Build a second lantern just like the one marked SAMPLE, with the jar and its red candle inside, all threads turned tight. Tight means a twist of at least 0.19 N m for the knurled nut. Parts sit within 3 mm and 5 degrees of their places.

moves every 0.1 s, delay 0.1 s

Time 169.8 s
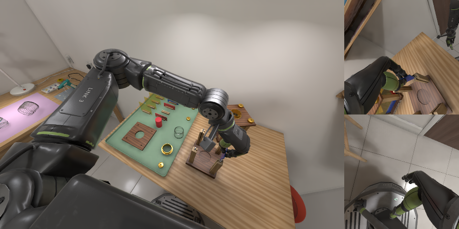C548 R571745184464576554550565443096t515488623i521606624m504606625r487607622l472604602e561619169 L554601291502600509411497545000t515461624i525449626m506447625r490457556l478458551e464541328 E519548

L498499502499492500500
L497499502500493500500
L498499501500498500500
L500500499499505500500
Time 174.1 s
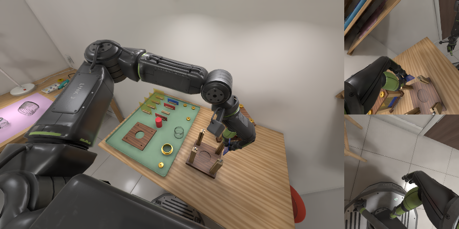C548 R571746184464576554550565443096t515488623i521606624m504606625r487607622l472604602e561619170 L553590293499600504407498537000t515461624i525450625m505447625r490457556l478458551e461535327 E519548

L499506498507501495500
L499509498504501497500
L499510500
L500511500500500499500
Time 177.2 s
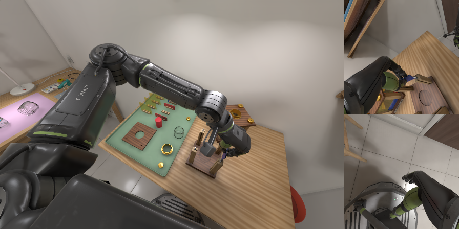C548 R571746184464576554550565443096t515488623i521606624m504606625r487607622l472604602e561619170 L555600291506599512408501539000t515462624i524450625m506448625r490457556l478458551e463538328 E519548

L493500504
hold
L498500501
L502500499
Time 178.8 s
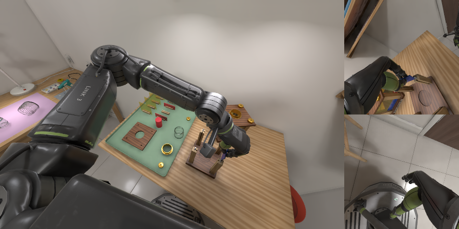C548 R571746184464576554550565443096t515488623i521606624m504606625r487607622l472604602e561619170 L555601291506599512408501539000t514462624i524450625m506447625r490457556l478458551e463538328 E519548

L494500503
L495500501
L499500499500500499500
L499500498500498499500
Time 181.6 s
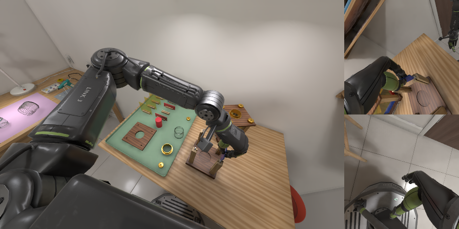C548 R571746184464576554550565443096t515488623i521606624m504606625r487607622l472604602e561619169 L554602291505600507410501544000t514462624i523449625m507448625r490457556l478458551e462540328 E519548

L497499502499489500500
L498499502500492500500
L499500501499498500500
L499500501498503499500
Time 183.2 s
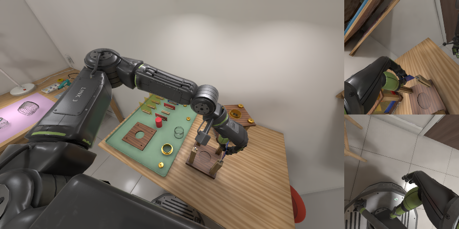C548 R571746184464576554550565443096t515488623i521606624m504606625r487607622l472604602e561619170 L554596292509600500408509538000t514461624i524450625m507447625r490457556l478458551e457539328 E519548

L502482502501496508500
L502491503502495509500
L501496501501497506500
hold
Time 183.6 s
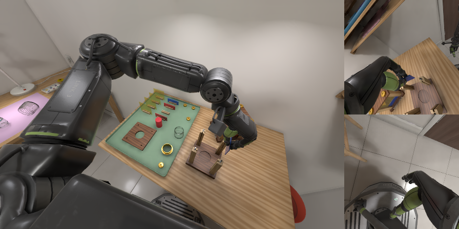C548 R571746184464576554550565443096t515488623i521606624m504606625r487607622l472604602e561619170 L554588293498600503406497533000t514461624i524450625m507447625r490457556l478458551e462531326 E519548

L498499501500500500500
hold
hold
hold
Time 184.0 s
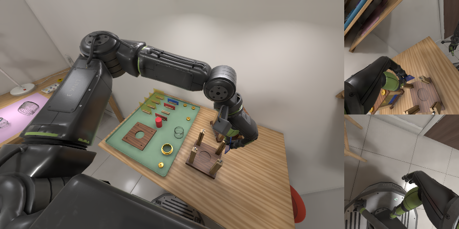C548 R571746184464576554550565443096t515488623i521606624m504606625r487607622l472604602e561619170 L554587293496600503406496532000t514461624i524450625m507447625r490457556l478458551e462531326 E519548

Lt503485495
hold
hold
L499500498503502499500
L499501496507503497500
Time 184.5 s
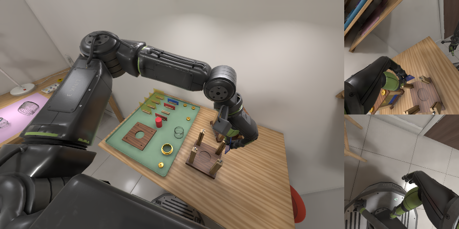C548 R571746184464576554550565443096t515488623i521606624m504606625r487607622l472604602e561619170 L554587293496600503406496533000t515461624i524449625m507447625r490457556l478458551e462530326 E519548

L500504496508503496500
L499509496507503497500
L499512498504502498500e503499499
L499512500e502501500
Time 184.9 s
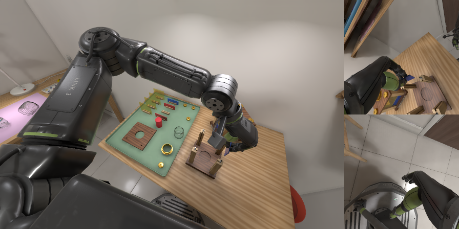C548 R571746184464576554550565443096t515488623i521606624m504606625r487607622l472604602e561619170 L554590292501599514407496537000t515461624i524449625m507447625r490457556l478458551e463529325 E519548

L499513501
L499513500
L499510500
L499506500
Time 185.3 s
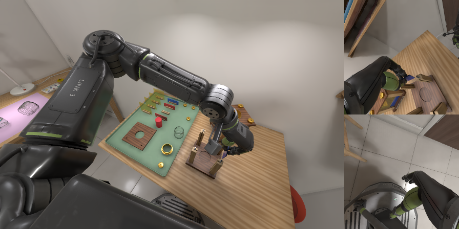C548 R571746184464576554550565443096t515488623i521606624m504606625r487607622l472604602e561619170 L554596291502599514407496537000t515461624i524449625m507447625r490457556l478458551e464530325 E519548

L499503500
hold
hold
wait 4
L499501501t504485494
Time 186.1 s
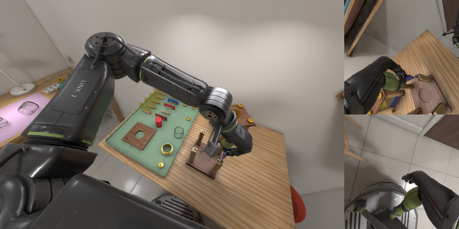C548 R571746184464576554550565443096t515488623i521606624m504606625r487607622l472604602e561619170 L554597291502599514407496537000t515461624i524449625m507447625r490457556l478458551e465531326 E519548

L500503500500501500500
L501503500
L502502499
hold
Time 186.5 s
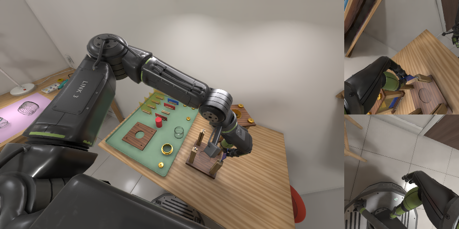C548 R571746184464576554550565443096t515488623i521606624m504606625r487607622l472604602e561619170 L555599291502599514407496538000t515461624i524449625m507447625r490457556l478458551e465532326 E519548

L499500500
L496500502
L494500503
hold
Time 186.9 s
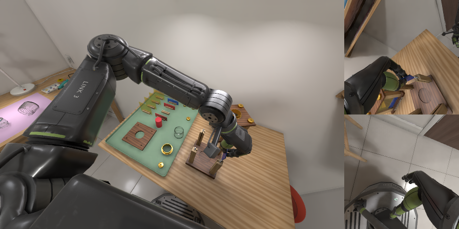C548 R571746184464576554550565443096t515488623i521606624m504606625r487607622l472604602e561619170 L554599291502599514407496538000t515461624i524449625m507447625r490457556l478458551e465532326 E519548

L498500501
L502500499
L504500498
L503500498
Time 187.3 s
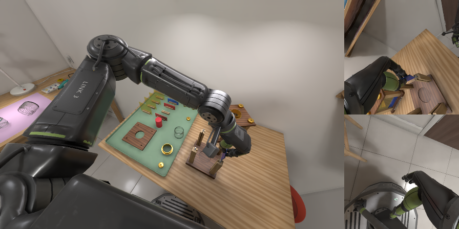C548 R571746184464576554550565443096t515488623i521606624m504606625r487607622l472604602e561619170 L555599291502599514408496538000t515461624i524449625m507447625r490457556l478458551e465533326 E519548

L500500500
L496500502
L494500504
L495499503
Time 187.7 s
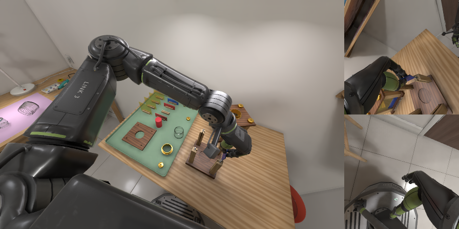C548 R571746184464576554550565443096t515488623i521606624m504606625r487607622l472604602e561619170 L554600291502599514407496538000t515461624i524449625m507447625r490457556l478458551e465533326 E519548

L498499501
L502500498
L505500497
hold
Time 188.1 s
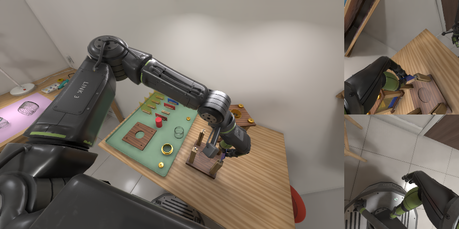C548 R571746184464576554550565443096t515488623i521606624m504606625r487607622l472604602e561619170 L554600291502599514408496538000t515461624i524449625m507447625r490457556l478458551e465533326 E519548

L500500500
L496500502
L493500504
hold
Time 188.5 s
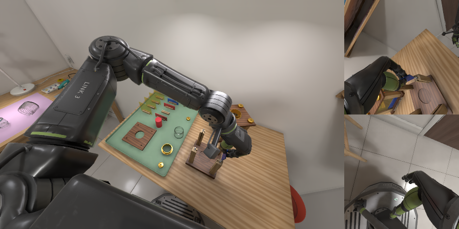C548 R571746184464576554550565443096t515488623i521606624m504606625r487607622l472604602e561619170 L554600291502599514407496538000t515461624i524449625m507447625r490457556l478458551e466533326 E519548

L498500501
L502500498
L505501497
L504500498
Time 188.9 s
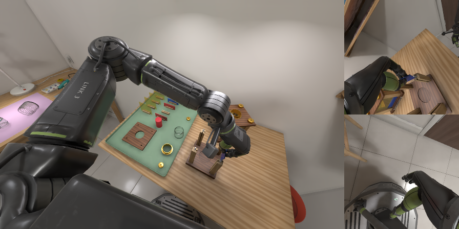C548 R571746184464576554550565443096t515488623i521606624m504606625r487607622l472604602e561619170 L554600291502599514408496538000t515461624i524449625m507447625r490457556l478458551e465533326 E519548

hold
L496499502i498507497m499508496e498496499
L493500504
L495500502
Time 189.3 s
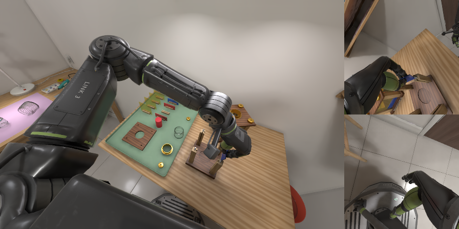C548 R571746184464576554550565443096t515488623i521606624m504606625r487607622l472604602e561619170 L554601291502599514407496538000t515461624i525449625m507447625r490457556l478458551e466533326 E519548

L499500498
L500500497499498499500
L498500499499496499500
hold
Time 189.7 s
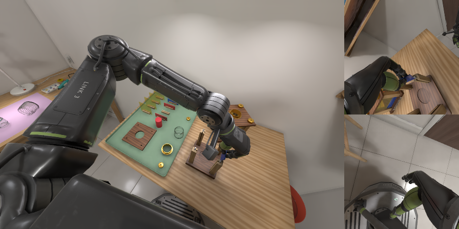C548 R571746184464576554550565443096t515488623i521606624m504606625r487607622l472604602e561619170 L554601291502599514407497536000t515461624i525449625m507447625r490457556l478458551e465533326 E519548

L498500500499500500500
L499500499499504500500
L500500499500507500500
L500499499500506500500
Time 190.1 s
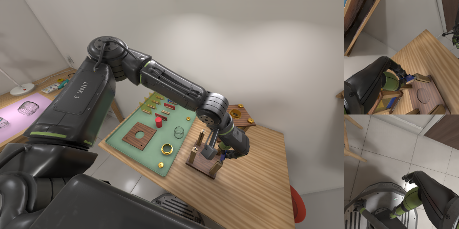C548 R571746184464576554550565443096t515488623i521606624m504606625r487607622l472604602e561619170 L554601291503599513408498538000t515461624i525449625m507447625r490457556l478458551e464533326 E519548

L500499500499502500500
L499500501499496500500
L498500502499492500500
L498499501499494501500
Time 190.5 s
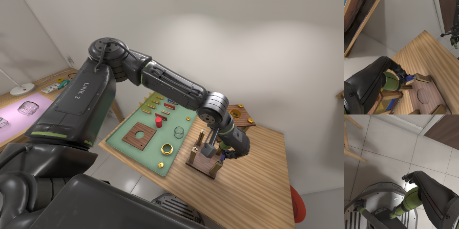C548 R571746184464576554550565443096t515488623i521606624m504606625r487607622l472604602e561619169 L554601291503599512407498538000t515461624i525449625m507447625r490457556l478458551e465534326 E519548

hold
L500499500499504500500
L501500499499509500500
L500500499499507500500
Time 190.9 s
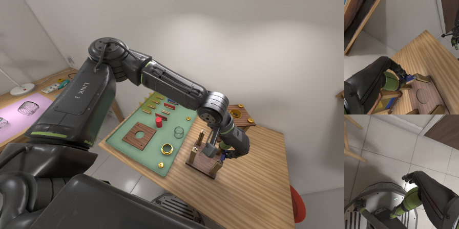C548 R571746184464576554550565443096t515488623i521606624m504606625r487607622l472604602e561619170 L554601291502599511408498539000t515461624i525449625m507447625r490457556l478458551e465534327 E519548

L499500500500502500500
L498499501500495500500e500493498
L497499502499490500500e500489497
L498499501499493501500
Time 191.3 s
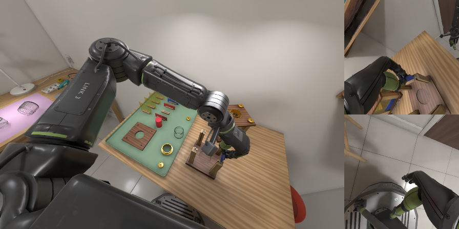C548 R571745184464576554550565443096t515488623i521606624m504606625r487607622l472604602e561619169 L554601291501599510407497538000t515461624i525449625m507447625r490457556l478458551e465534326 E519548

L499500501
L500500500499505500500
L501500499499510500500
L500500500499508500500
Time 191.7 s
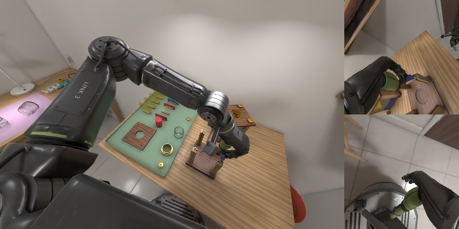C548 R571746184464576554550565443096t515488623i521606624m504606625r487607622l472604602e561619170 L554601291501600509408497539000t515461624i525449625m507447625r490457556l478458551e465533326 E519548

L499499500499502500500
L498499501500494500500
L497499502500489500500
L498499502499492500500
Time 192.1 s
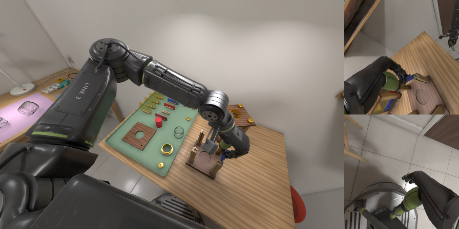C548 R571746184464576554550565443096t515488623i521606624m504606625r487607622l472604602e561619169 L554602291500600508407497538000t515461624i525449625m507447625r490457556l478458551e465535327 E519548

hold
L499500501498502499500
L499500502497505498500
L499501503496504497500
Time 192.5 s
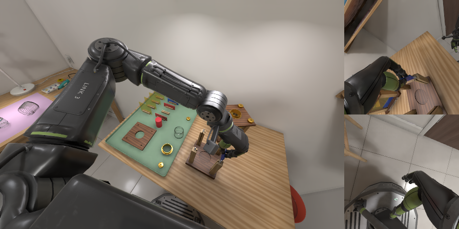C548 R571746184464576554550565443096t515488623i521606624m504606625r487607622l472604602e561619170 L554602292501600506407499535000t515461624i525449625m507447625r490457556l478458551e464534327 E519548

L498500503496502497500
L498499502498500498500
hold
hold
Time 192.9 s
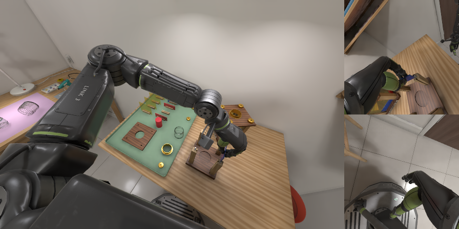C548 R571745184464576554550565443096t515488623i521606624m504606625r487607622l472604602e561619169 L554602292504600502407503538000t515461624i525449625m507447625r490457556l478458551e461538328 E519548

hold
hold
L499501500
L499503500
L499503500
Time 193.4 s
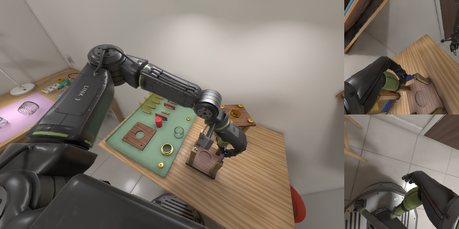C548 R571746184464576554550565443096t515488623i521606624m504606625r487607622l472604602e561619169 L554602292504600502407503538000t515461624i525449625m507447625r490457556l478458551e461538328 E519548

L499502500
hold
hold
hold
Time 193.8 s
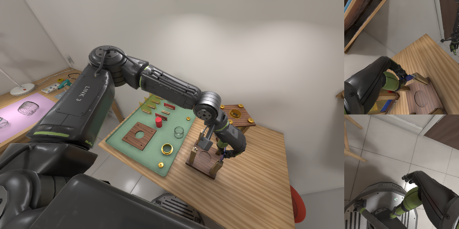C548 R571746184464576554550565443096t515488623i521606624m504606625r487607622l472604602e561619169 L554603292504600502407503538000t515461624i525449625m507447625r490457556l478458551e461539328 E519548

L499502501
L499506501e502501500
L499514500e504504500
L499522500e504510501
L500527500e505515502
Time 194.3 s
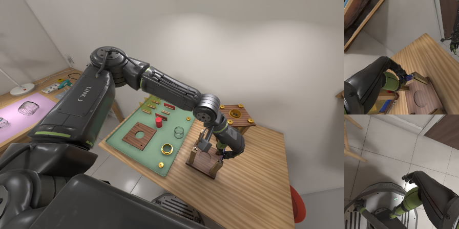C548 R571746184464576554550565443096t515488623i521606624m504606625r487607622l472604602e561619170 L554607292504600502407503538000t515461624i525449625m507447625r490457556l478458551e462540328 E519548

L499528500e506516501
L499529500e504517501
L499529500e504519501
L499524500e503516500
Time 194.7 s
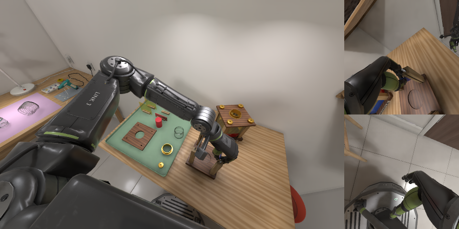C548 R571746184464576554550565443096t515488623i521606624m504606625r487607622l472604602e561619169 L554619292504600502407503538000t515461624i525449625m507447625r490457556l478458551e464547329 E519548

L499519500e503513500
L499513500e502509500
L500507500
L499503500
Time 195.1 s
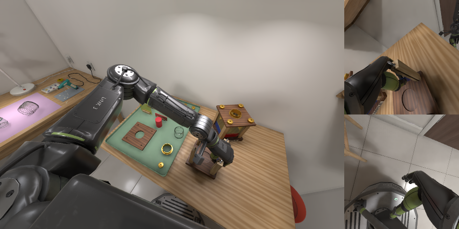C548 R571745184464576554550565443096t515488623i521606624m504606625r487607622l472604602e562619169 L554628292504600502407503538000t515461624i525449625m507447625r490457556l478458551e465553329 E519548

hold
hold
hold
Lt502493498i499503499m499504498
Lt501500500i500501500m500501500
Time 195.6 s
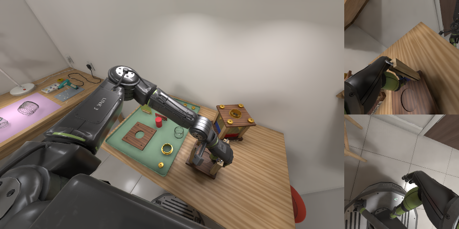C548 R571745184464576554550565443096t515488623i521606624m504606625r487607622l472604602e562619169 L554629292504600502407503538000t515461624i525449625m507447625r490457556l478458551e466553329 E519548

Lt500502500i500498500m500498500
Lt500504500i500495500m500496500
Lt500506500i501490500m500492500r500501502l500501501
Lt500506500i499490500r500503503l501503503
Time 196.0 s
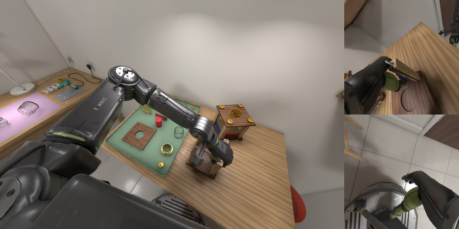C548 R571745184464576554550565443096t515488623i521606624m504606625r487607622l472604602e561619169 L554629292504600502407503538003t515464624i525447625m507445625r490457556l478458551e466553329 E519548

Lt500502500i499494500r500502506l501502505
Lr500501504
Lr500500503l500500502
Lm499500500r500500502l500500503
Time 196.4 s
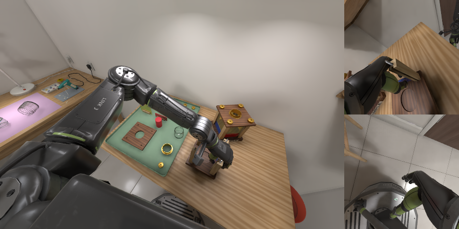C548 R571745184464576554550565443096t515488623i521606624m504606625r487607622l472604602e561619169 L554629292504600502407503538015t515469624i524438625m507438625r490460561l479461555e466553329 E519548

Lr500500502
Lr500500502l500500503
Lr500500502
L500494501r500500502
L500484501r500500502l501500501
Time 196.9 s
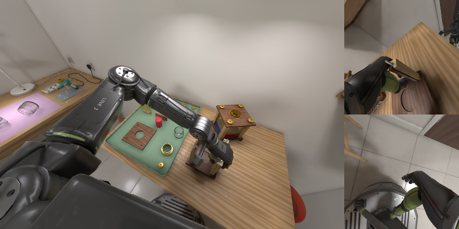C548 R571745184464576554550565443096t515488623i521606624m504606625r487607622l472604602e561619169 L554629292504600502407503538015t515468624i524438625m506438625r490460565l478461559e466553329 E519548

L499471500
L499459500
L499452500e493470498
L499450500e493470497
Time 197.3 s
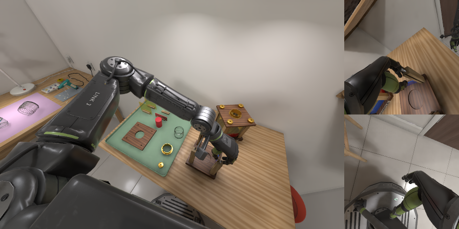C548 R571745184464576554550565443096t515488623i521606624m504606625r487607622l472604602e561619169 L554615292504600502407503538015t515468624i524438625m506438625r490460566l479461560e464546329 E519548

L498455507500498500500t500503500i499497500m500497500e490475497
L498466520499492500500e488482497
L497478532499487501500i500498500
L495487540499484501500
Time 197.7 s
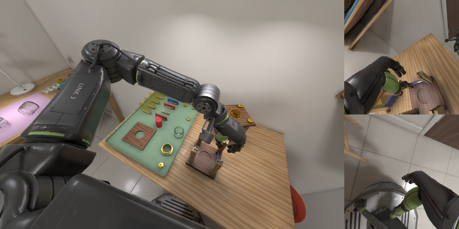C548 R571746185464576554550565443096t515488623i521606624m504606625r487607622l472604602e561619170 L554598298504600502405503530020t515470624i523436625m506436625r490460566l479461560e459535328 E519548

L493495544500482501500
L492501544500482500500e487496499
L490505545500481500500
L488508544500482501500
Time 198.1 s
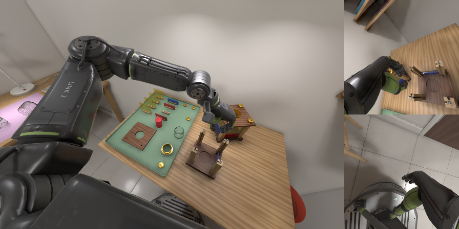C548 R571746184464576554551565443096t515488623i521606624m504606625r487607622l472604602e561619169 L551596316503600502400503504020t515471624i524436625m506435625r490460566l479461560e453533327 E519548

L486510544500482501500
L484510544500482500500
L481512544500481500500e488502499
L479512544500482500500e489502499
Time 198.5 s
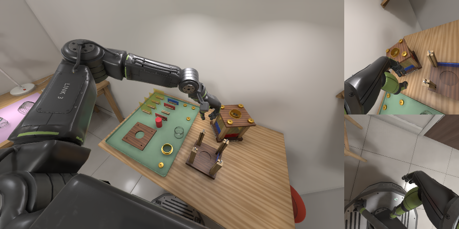C548 R571746184464576554550565443096t515488623i521606624m504606625r487607622l472604602e561619169 L545601336502600502403502476020t515471624i524436625m506435625r490460566l479461560e447535327 E519548

L477513543500482501500
L475514542500482501500
L473515542500481500500
L471516541500482500500
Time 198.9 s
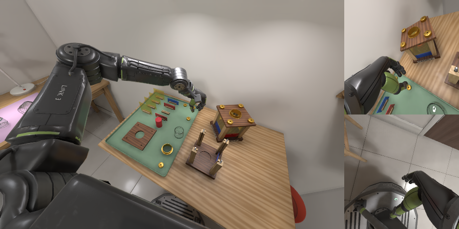C548 R571745184464576554550565443096t515488623i521606624m504606625r487607622l472604602e562619169 L534607355500600501413501450020t515471624i524436625m506435625r490460566l479461560e442537327 E519548

L469517540500482500500e489506499
L467518538500482500500
L468516535500484500500
L469516531500485501500
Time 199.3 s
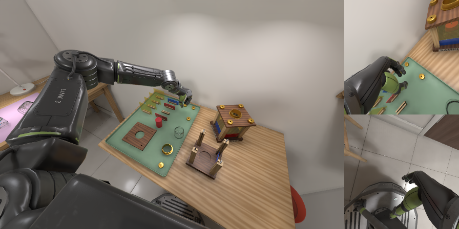C548 R571745184464576554550565443096t515488623i521606624m504606625r487607622l472604602e562619169 L521615372501600501430501429020t515471624i524436625m506435625r490460566l479461560e438541327 E519548

L470516529500485501500
L470515527500486500500e494508499
L473513523500488500500e495506499
L479509518500491500500e497505500
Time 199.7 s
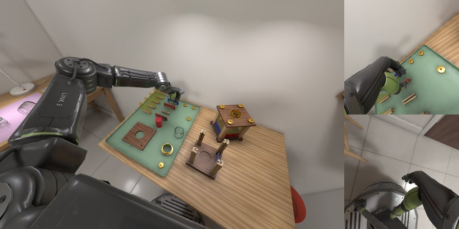C548 R571745184464576554550565443096t515488623i521606624m504606625r487607622l472604602e562619169 L508622384500600500447500415020t515471624i524436625m506435625r490460566l479461560e434546326 E519548

L487506511500494500500
hold
hold
hold
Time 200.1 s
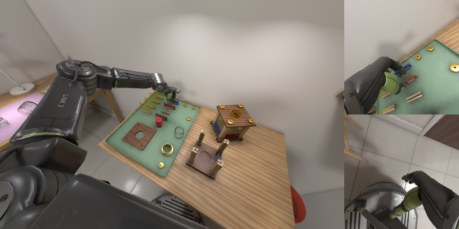C548 R571745184464576554551565443096t515488623i521606624m504606625r487607622l472604602e562619169 L503624388500600500453500412020t515471624i524436625m506435625r490460566l479461560e434548326 E519548

hold
hold
L501499499
hold
hold
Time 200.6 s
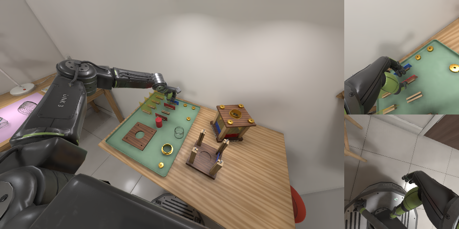C548 R571745184464576554550565443096t515488623i521606624m504606625r487607622l472604602e562619169 L503624388500600500453500412020t515471624i524436625m506435625r490460566l479461560e434547326 E519548

hold
L502506501
L504513502500501500500
L503515502
L501513500
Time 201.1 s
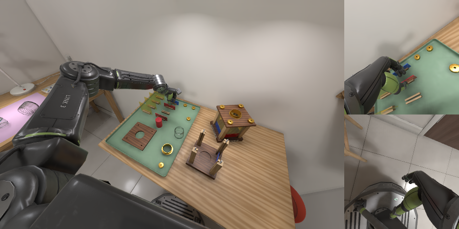C548 R571746184464576554550565443096t515488623i521606624m504606625r487607622l472604602e562619169 L504627389500600500453500412020t515471624i524436625m506435625r490460566l479461560e435549327 E519548

L500513500
L500513499
L500507499
hold
